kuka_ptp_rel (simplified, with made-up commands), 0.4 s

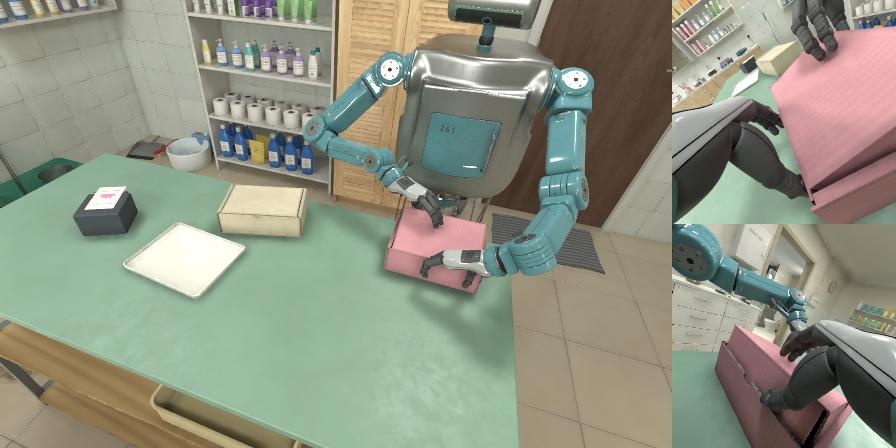R joints 24 46 -48 131 31 -30 34, 396 -35 884, 14 59 -79, 72 49 49, 60, tips 17 14 124, 21 88 126, 4 90 125. L joints 62 7 -37 51 78 -85 -63, 541 34 829, -20 -15 -97, -3 99 -15, 85, tips 15 3 124, 22 -98 125, 4 -96 125. Torso joints 269. Base. Camera 1192 -54 1465, -74 -23 -63, -32 95 3

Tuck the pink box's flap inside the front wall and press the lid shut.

R: PTP_REL {A1 -0.02, A2 -0.24, A3 -0.12, A4 1.86, A5 -0.56, A6 -5.93, A7 1.16}
R: GRIP(86.6)
R: SET_thumb({thumb_x -1.4, thumb_y -10.2, thumb_z -1.4})
L: PTP_REL {A1 -0.14, A2 0.12, A3 -0.01, A4 0.52, A5 -0.04, A6 -0.03, A7 0.31}
L: GRIP(84.0)
L: SET_index({index_x -1.3, index_y 1.9, index_z -0.4})
